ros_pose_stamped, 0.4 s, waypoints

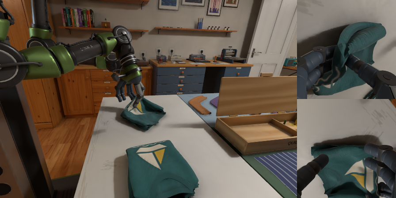R 378 -101 128, -9 11 -99, -60 79 14, 52, tips 0 -35 146, 12 34 147, -12 34 147. L 462 40 82, 33 -33 -88, 63 -62 47, 6, tips 0 4 144, 12 -18 146, -12 -22 146. Base. Camera 283 -655 362, 29 88 -37, 95 -30 3
right_pose: {position: {x: 0.3777, y: -0.1007, z: 0.1279}, orientation: {x: 0.320, y: -0.945, z: -0.067, w: 0.023}}
right_gripper: {position: 0.0520}
right_thumb: {thumb_x: 0.0000, thumb_y: -0.0352, thumb_z: 0.1456}
right_index: {index_x: 0.0115, index_y: 0.0340, index_z: 0.1466}
right_middle: {middle_x: -0.0115, middle_y: 0.0339, middle_z: 0.1468}
left_pose: {position: {x: 0.4620, y: 0.0397, z: 0.0816}, orientation: {x: 0.896, y: 0.372, z: 0.090, w: 0.224}}
left_gripper: {position: 0.0063}
left_thumb: {thumb_x: 0.0000, thumb_y: 0.0036, thumb_z: 0.1438}
left_index: {index_x: 0.0115, index_y: -0.0178, index_z: 0.1461}
left_middle: {middle_x: -0.0115, middle_y: -0.0218, middle_z: 0.1459}
base: {forward: 0.0000, left: 0.0000, turn_left: 0.000}

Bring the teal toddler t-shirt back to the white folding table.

right_pose: {position: {x: 0.3778, y: -0.1004, z: 0.1279}, orientation: {x: 0.320, y: -0.945, z: -0.067, w: 0.023}}
right_gripper: {position: 0.0526}
right_thumb: {thumb_x: 0.0000, thumb_y: -0.0355, thumb_z: 0.1456}
right_index: {index_x: 0.0115, index_y: 0.0344, index_z: 0.1466}
right_middle: {middle_x: -0.0115, middle_y: 0.0343, middle_z: 0.1469}
left_pose: {position: {x: 0.4506, y: 0.0544, z: 0.0487}, orientation: {x: 0.900, y: 0.363, z: 0.088, w: 0.224}}
left_gripper: {position: 0.0000}
left_thumb: {thumb_x: 0.0000, thumb_y: -0.0016, thumb_z: 0.1415}
left_index: {index_x: 0.0115, index_y: -0.0116, index_z: 0.1442}
left_middle: {middle_x: -0.0115, middle_y: -0.0191, middle_z: 0.1444}
